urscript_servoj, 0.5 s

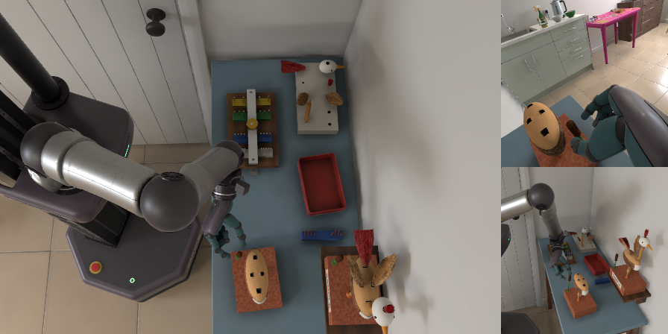R joints 10 65 38 113 87 -92 52, 469 -37 965, 63 -41 -66, -55 -84 0, 18, tips 15 23 124, 15 70 126, 7 43 74, -10 41 66, -22 39 60. Torso joints 814. Base. Camera 569 -197 2178, -10 29 -95, 95 32 0
servoj([0.1668, 1.1322, 0.6700, 1.9661, 1.5239, -1.6033, 0.9126])
rq_move(206)
set_thumb([0.015, 0.023, 0.124])
set_index([0.015, 0.070, 0.126])
set_middle([0.007, 0.043, 0.074])
set_ring([-0.010, 0.041, 0.066])
set_little([-0.022, 0.039, 0.060])
set_torso([0.814])
set_base([0.000, 0.000, 0.0000])

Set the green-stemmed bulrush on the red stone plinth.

servoj([0.1702, 1.1392, 0.6540, 1.9325, 1.5104, -1.5971, 0.8680])
set_thumb([0.015, 0.024, 0.124])
set_index([0.015, 0.071, 0.126])
set_middle([0.006, 0.043, 0.074])
set_little([-0.021, 0.039, 0.060])
